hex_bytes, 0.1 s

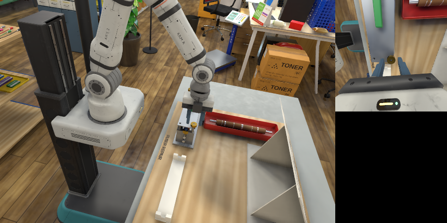R 148 582 668, 1 100 0, 99 -1 -17, 38. Base. Camera 733, 5 63 78, 100 -7 0

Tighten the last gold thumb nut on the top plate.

8367BC74180080465E8B5800800800
